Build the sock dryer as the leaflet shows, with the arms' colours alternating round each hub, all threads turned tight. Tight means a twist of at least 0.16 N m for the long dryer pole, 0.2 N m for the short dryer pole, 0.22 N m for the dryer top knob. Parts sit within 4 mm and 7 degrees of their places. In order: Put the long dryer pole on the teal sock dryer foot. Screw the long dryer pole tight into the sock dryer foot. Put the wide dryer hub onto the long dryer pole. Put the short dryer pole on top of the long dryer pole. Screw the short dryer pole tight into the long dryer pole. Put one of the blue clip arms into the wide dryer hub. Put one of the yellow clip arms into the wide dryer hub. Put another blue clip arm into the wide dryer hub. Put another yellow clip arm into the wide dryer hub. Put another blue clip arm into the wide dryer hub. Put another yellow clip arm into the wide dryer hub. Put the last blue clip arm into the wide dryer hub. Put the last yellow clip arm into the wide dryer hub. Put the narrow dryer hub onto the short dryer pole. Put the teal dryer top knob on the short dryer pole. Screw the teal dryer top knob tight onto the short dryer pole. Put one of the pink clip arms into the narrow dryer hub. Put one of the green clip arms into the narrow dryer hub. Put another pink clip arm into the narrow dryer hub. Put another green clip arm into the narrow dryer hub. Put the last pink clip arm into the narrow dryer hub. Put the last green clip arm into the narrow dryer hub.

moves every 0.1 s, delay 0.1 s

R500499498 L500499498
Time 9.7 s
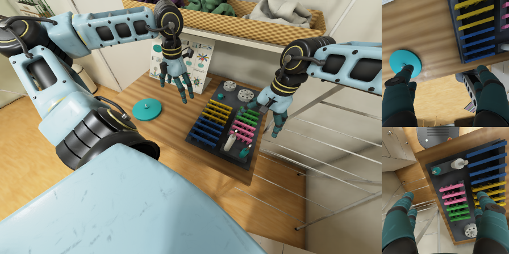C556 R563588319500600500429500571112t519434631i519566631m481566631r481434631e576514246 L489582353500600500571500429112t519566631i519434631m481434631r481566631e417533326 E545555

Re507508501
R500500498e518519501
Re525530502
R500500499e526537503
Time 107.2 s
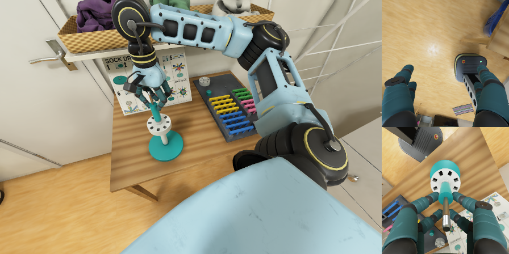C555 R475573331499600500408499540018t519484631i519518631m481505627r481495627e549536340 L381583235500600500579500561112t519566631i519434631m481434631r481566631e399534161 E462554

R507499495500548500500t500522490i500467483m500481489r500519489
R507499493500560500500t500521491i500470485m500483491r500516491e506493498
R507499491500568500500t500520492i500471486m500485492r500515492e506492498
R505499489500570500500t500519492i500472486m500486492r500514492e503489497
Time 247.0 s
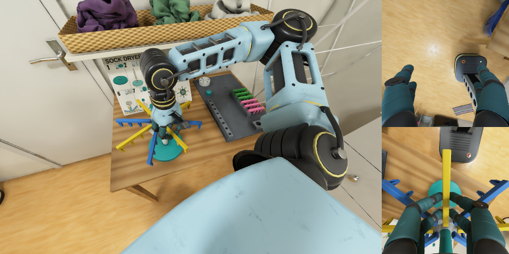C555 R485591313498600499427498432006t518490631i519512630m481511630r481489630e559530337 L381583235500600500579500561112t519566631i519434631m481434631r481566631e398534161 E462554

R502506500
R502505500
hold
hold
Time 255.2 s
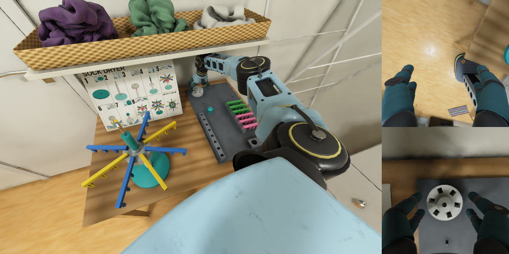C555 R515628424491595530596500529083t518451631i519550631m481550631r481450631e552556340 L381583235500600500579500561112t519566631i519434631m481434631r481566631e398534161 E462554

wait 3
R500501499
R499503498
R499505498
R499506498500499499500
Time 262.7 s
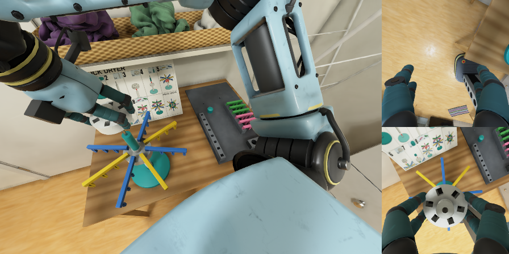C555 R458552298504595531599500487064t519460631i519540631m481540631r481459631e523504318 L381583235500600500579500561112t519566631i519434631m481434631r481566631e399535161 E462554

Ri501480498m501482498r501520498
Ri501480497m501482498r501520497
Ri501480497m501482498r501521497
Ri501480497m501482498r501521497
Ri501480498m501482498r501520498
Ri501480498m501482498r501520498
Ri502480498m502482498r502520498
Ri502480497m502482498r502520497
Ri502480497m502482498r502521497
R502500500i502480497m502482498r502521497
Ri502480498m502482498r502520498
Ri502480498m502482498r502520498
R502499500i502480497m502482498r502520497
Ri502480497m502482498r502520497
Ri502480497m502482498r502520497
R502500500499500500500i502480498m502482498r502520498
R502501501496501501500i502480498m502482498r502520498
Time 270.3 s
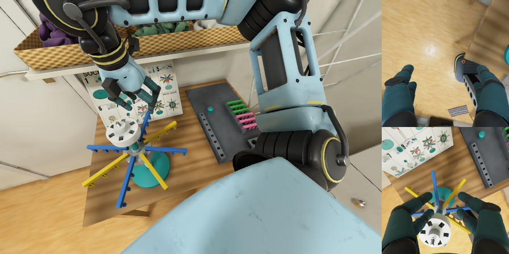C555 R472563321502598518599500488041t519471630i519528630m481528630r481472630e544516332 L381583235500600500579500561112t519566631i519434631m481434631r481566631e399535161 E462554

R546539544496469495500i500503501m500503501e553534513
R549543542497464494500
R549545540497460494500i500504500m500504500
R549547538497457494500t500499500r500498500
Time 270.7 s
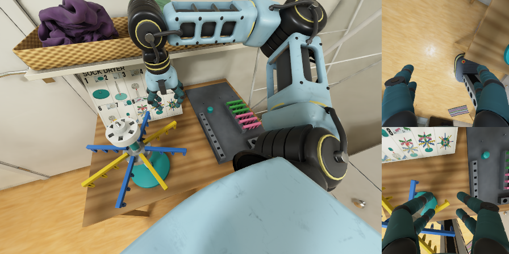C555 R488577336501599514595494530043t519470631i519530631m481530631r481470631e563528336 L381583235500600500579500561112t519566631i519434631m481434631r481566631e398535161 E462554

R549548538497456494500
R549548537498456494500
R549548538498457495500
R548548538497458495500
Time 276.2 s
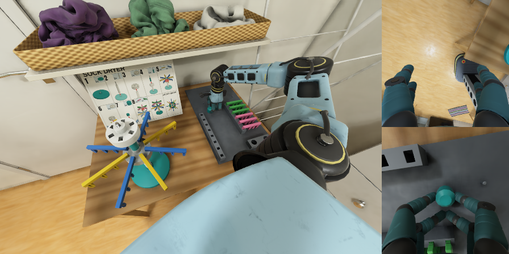C555 R536635383500600500483500598026t519479630i519522630m481506625r481495624e583551330 L381583235500600500579500561112t519566631i519434631m481434631r481566631e398535161 E462554

Rt500525489i500461478m500480488r500520488
Rt500524490i500461479m500481489r500519489
R501498499i500462480r500518489
R501496499t500523491i500463481m500482490r500517490
R500490499t500522491i500464482m500483490r500516490
R500484497t500522492i500465483m500484491r500515491
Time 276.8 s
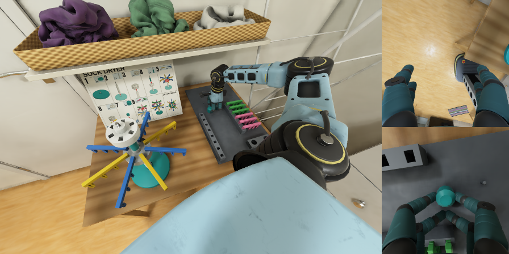C555 R537635383500600500483500598026t519480629i519522630m481506625r481495625e584551330 L381583235500600500579500561112t519566631i519434631m481434631r481566631e398535161 E462554

R498477490500498501500t500521492i500466483m500485491
R496472481500495501500i500467484m500486492r500514492
R490467471500490500500t500520493i500468485r500513493
R484463463500487500500t500519493m500487493
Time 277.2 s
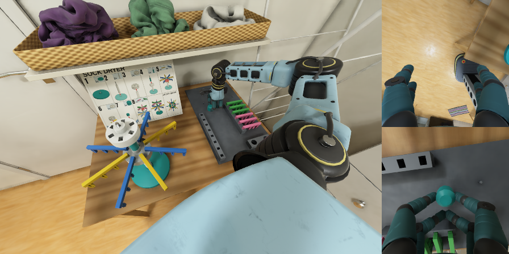C555 R536628380499600500480500598026t519480630i519522631m481506626r481495625e587550327 L381583235500600500579500561112t519566631i519434631m481434631r481566631e398535161 E462554

R476461459500484500500i500469486m500488493r500512493
R469460459499482500500m500489494r500511494
R464460461499481499500t500518494i500470487
R462461463499480500500
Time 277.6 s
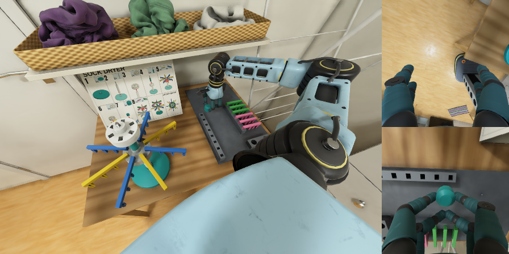C555 R526613365499600501460499592026t519479630i519522631m481506626r481495625e590548325 L381583235500600500579500561112t519566631i519434631m481434631r481566631e398535161 E462554

R461462464499480500500e482486512
R460462464499479500500t500518494i500471488m500490495r500510495e479482514
R460462465499479500500t500517494i500472488
R460462465499479500500m500491495r500509495
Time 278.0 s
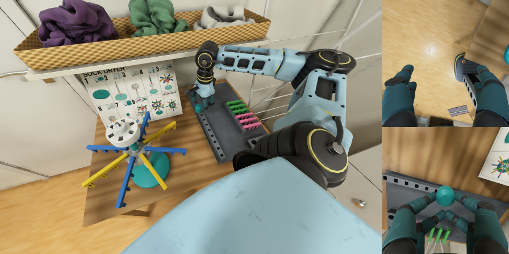C555 R514600355500600501442499581026t519479630i519522631m481506626r481495626e586545328 L381583235500600500579500561112t519566631i519434631m481434631r481566631e398535161 E462554

R460462464499480500500i500473489r500509496
R460461464499480500500
R460461464499480500500t500516495m500492496r500508496e462474511
R461461464499480500500e462472508
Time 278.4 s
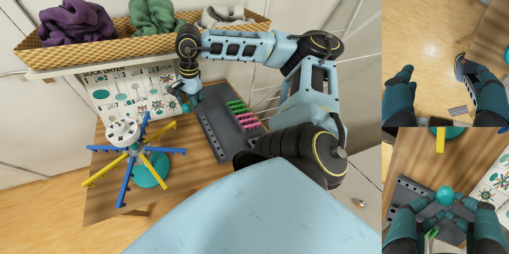C555 R500587342500600500423500564026t519479630i519522631m481506626r481494626e576537333 L381583235500600500579500561112t519566631i519434631m481434631r481566631e398535161 E462554

R461461463499480500500i500474489
R462460463500480501500
R463459463500480501500t500515495m500493497r500507497
R463459463499480501500i500475490
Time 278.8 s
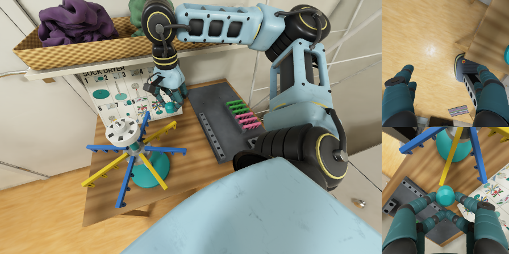C555 R484571329500600501409500541027t519479630i519522631m481506626r481494626e558525336 L381583235500600500579500561112t519566631i519434631m481434631r481566631e398535161 E462554

R463460463499480500500
R464460463499481500500e454475489
R464461463499481500500e455476485
R466463464499481501500i500476491m500494497r500506497e457478483
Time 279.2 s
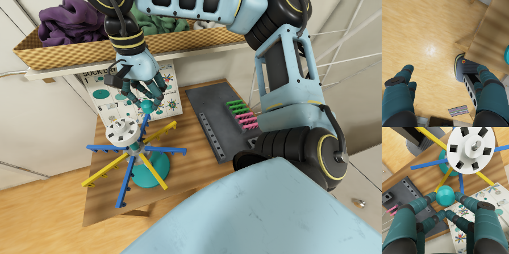C555 R471557316501600500402501518027t519479630i519522631m481506626r481494626e541516332 L381583235500600500579500561112t519566631i519434631m481434631r481566631e398535161 E462554

R470469468500483501500t500514496e461483483
R475476473500486501500e468488485
R483490482500490501500r500505497e478495490
R491503489
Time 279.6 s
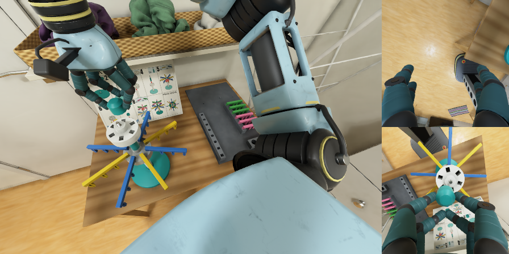C555 R460546305501600500400501498027t519479631i519522631m481506626r481494626e529512327 L381583235500600500579500561112t519566631i519434631m481434631r481566631e399535161 E462554

R497514496i500477491m500495497
R500518499
R502514500
hold
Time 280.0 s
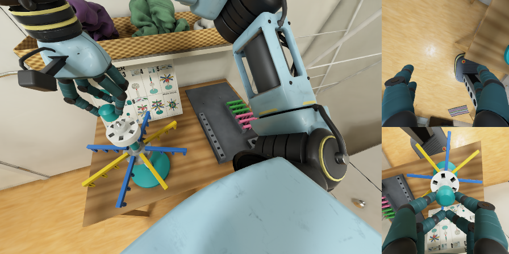C555 R458550303500600500400500495027t519479631i519522631m481506626r481494626e528513328 L381583235500600500579500561112t519566631i519434631m481434631r481566631e399535161 E462554

R502501499500499500500
hold
hold
hold
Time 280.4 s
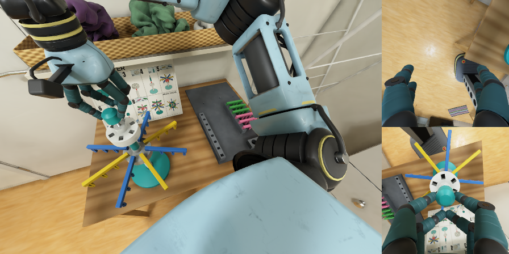C555 R458551303500600500400500494027t519479631i519522631m481507626r481494626e528514328 L381583235500600500579500561112t519566631i519434631m481434631r481566631e399535161 E462554

hold
hold
hold
R503500501
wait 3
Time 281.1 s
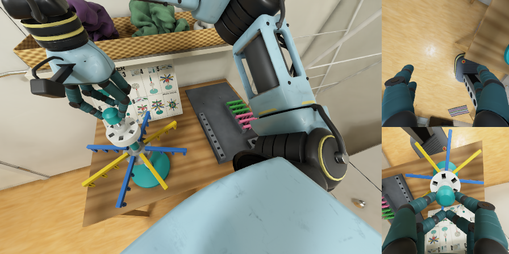C555 R458552303500600500400500494027t519479631i519522631m481507626r481494626e529514328 L381583235500600500579500561112t519566631i519434631m481434631r481566631e399535161 E462554

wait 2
R502501499501500501500
R503502499
R503504499
R502505500
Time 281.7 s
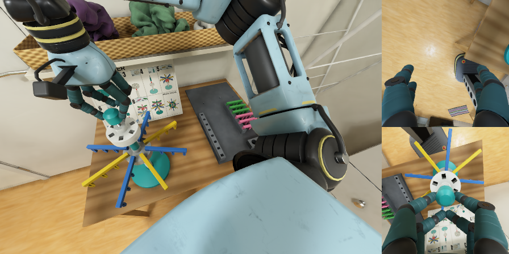C555 R459552303499600501400499494027t519479631i519522631m481507626r481494626e529514329 L381583235500600500579500561112t519566631i519434631m481434631r481566631e399535161 E462554

R501506500
R501505500
R501505499
R502505499
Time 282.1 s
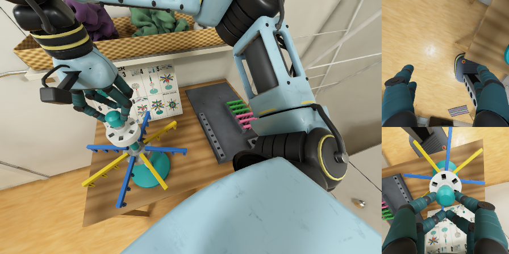C555 R458554303499600501400499494027t519479631i519522631m481507626r481494626e529515329 L381583235500600500579500561112t519566631i519434631m481434631r481566631e399535161 E462554

R502505500
R502504500
hold
R502501500
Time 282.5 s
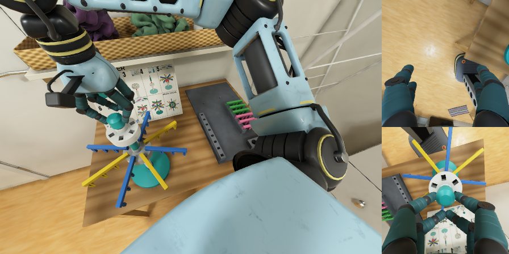C555 R458556303499600501400499494027t519479631i519522631m481507626r481494626e529515330 L381583235500600500579500561112t519566631i519434631m481434631r481566631e399535161 E462554

hold
hold
R503500500500506500500
R504500500500513500500t500513496i500478492m500496498r500504498
R505500500500525500500e505492497
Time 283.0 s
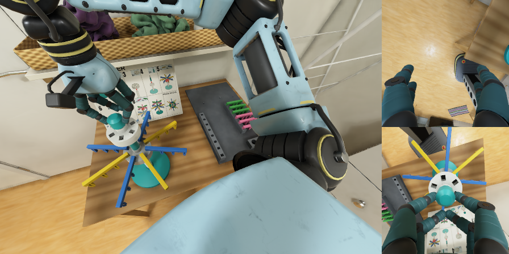C555 R459556303499600501400499500027t519479631i519522631m481507626r481494626e530515330 L381583235500600500579500561112t519566631i519434631m481434631r481566631e399535161 E462554

R507500500500535500500e507490496
R509500498500550500500e509487494
R510500496500561500500e509486492
R509500494500568500500e509484490
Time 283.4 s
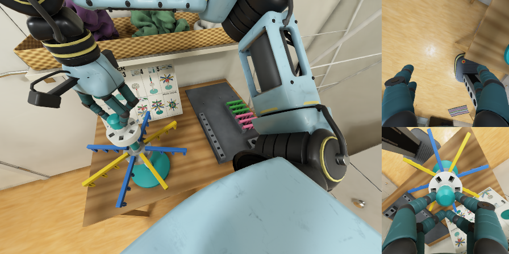C555 R461556303500600501410500544027t519479631i519522631m481507626r481494626e532512329 L381583235500600500579500561112t519566631i519434631m481434631r481566631e399535161 E462554

R508500493500570500500e508482489
R506500492500570500500e506482487
R504500491500570500500e504481485
R502500491500571500500e502481483
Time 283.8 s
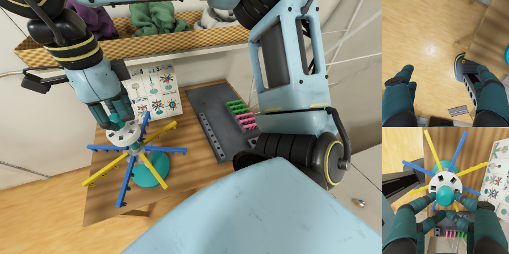C555 R463556300501600500484500599027t519479631i519521631m481507626r481494626e535504323 L381583236500600500579500561112t519566631i519434631m481434631r481566631e398535162 E462554

R500500491500571500500e501481481
R498500491500571500500e499481480
R496500492500571500500e497481478
R494500494500571500500e496481476
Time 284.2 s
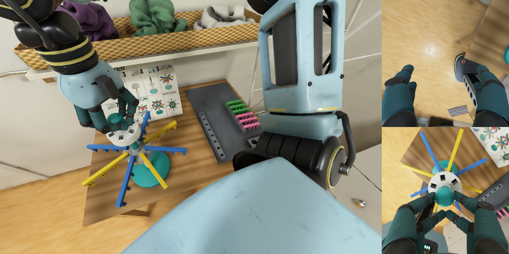C555 R462556296501600499566500575027t519478631i519521631m481507626r481494626e535498317 L381583236500600500579500561112t519566631i519434631m481434631r481566631e398535162 E462554

R493500496500571500500e495482475
R492500498500571500500
R492500500500571500500e493490482
R492500503500571500500e492496490
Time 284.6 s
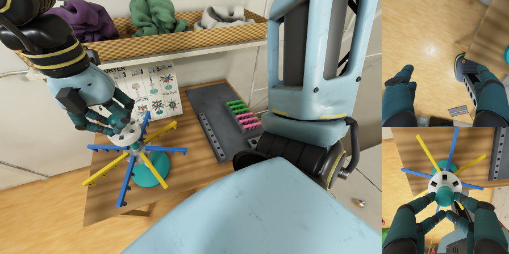C555 R459556295501600498600499509027t518478631i519521631m481507626r481494626e534493310 L381583236500600500579500561112t519566631i519434631m481434631r481566631e398535162 E462554

R492500505500571500500e492500496
R493500507500571500500e493501499
R495500508500571500500e494500498
R497500510500570500500e496501499
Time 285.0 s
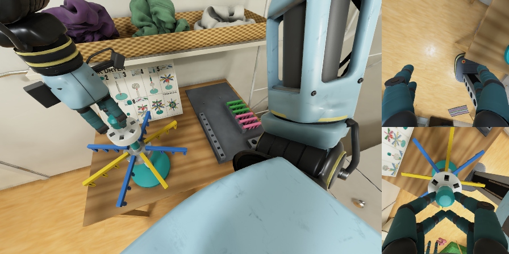C555 R456556296499600498571499429027t518478631i519521631m481507626r481494626e532492308 L381583236500600500579500561112t519566631i519434631m481434631r481566631e399535162 E462554

R498500511500570500500t500514495e497502501
R501500511500570500500i500479492e499502503
R503500511500571500500e500502504
R505500510500571500500t501513496e502501504
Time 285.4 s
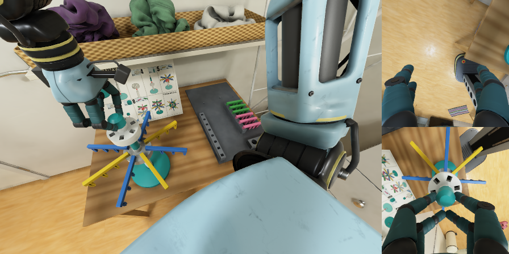C555 R455556300498600499481499402027t518479630i519522631m481507626r481494626e532492308 L381583236500600500579500561112t519566631i519434631m481434631r481566631e399535162 E462554

R507500509500567499500e503500502
R506500506500546499500e502499500
R504500503500523500500
hold
